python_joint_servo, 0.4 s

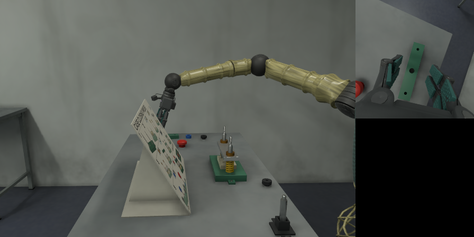R joints 127 64 43 80 103 62 12, 834 -656 82, 32 -2 -95, -5 -100 0, 68. Torso joints 455. Camera 946 785 439, -14 -96 -22, -99 15 -2
arm.servo_j([2.217, 1.125, 0.749, 1.395, 1.802, 1.080, 0.209])
arm.gripper.move(0.068)
torso.move(0.455)

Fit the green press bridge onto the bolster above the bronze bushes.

arm.servo_j([2.201, 1.126, 0.744, 1.402, 1.795, 1.057, 0.218])
